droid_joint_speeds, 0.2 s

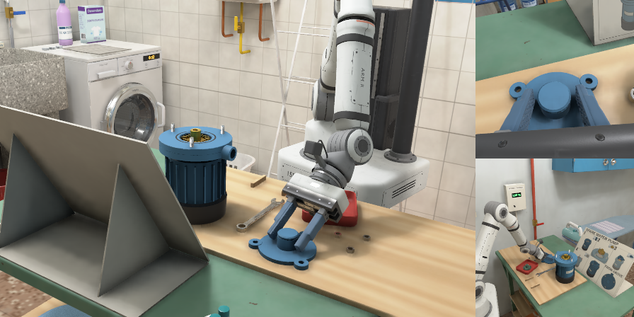R joints -39 31 122 -122 36 -28, 585 284 38, 82 2 -57, 3 -100 0, 51. Torso joints 422. Base. Camera 1234 792 493, -67 -66 -35, -71 71 3

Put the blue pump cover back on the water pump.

[-0.01, 0.00, 0.01, 0.00, 0.01, 0.01, 0.90, 0.000, 0.000, 0.000, 0.00]
